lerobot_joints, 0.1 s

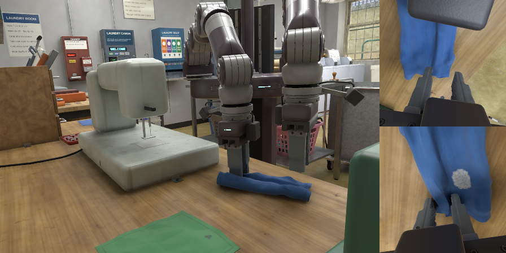R joints -22 77 -10 61 2 51 -52, 572 21 796, 0 3 -100, 96 -29 -1, 27. L joints -5 60 11 56 0 53 -102, 597 144 832, 0 0 -100, -96 29 0, 32. Torso joints 672. Camera 1152 81 1029, -94 -28 -21, -27 96 -6
{"right_j1.pos": -21.8, "right_j2.pos": 77.1, "right_j3.pos": -10.2, "right_j4.pos": 61.3, "right_j5.pos": 1.8, "right_j6.pos": 51.0, "right_j7.pos": -52.3, "right_grip.pos": 29, "left_j1.pos": -4.9, "left_j2.pos": 60.4, "left_j3.pos": 10.8, "left_j4.pos": 55.6, "left_j5.pos": -0.3, "left_j6.pos": 53.3, "left_j7.pos": -102.0, "left_grip.pos": 34, "t1.pos": 672.0}

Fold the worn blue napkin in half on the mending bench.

{"right_j1.pos": -21.4, "right_j2.pos": 77.3, "right_j3.pos": -10.3, "right_j4.pos": 61.0, "right_j5.pos": 2.5, "right_j6.pos": 51.1, "right_j7.pos": -53.0, "right_grip.pos": 24, "left_j1.pos": -4.9, "left_j2.pos": 60.4, "left_j3.pos": 10.8, "left_j4.pos": 55.5, "left_j5.pos": -0.3, "left_j6.pos": 53.3, "left_j7.pos": -102.0, "left_grip.pos": 34, "t1.pos": 672.0}
